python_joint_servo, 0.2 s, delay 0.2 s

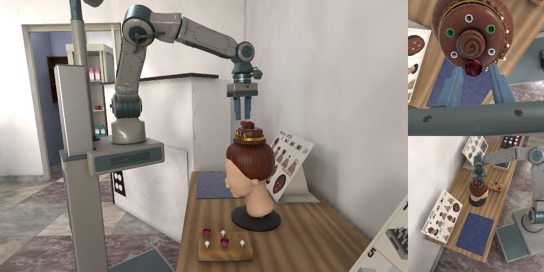R joints 103 46 75 98 133 -72 -102, 357 -414 1102, 2 -1 -100, -100 9 -3, 34. Torso joints 593. Camera -260 -1018 1183, 58 80 -18, 81 -59 -2
arm.servo_j([1.802, 0.811, 1.315, 1.715, 2.320, -1.259, -1.782])
arm.gripper.move(0.034)
torso.move(0.593)

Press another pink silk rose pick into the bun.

arm.servo_j([2.029, 0.779, 1.344, 1.794, 2.335, -1.225, -1.822])
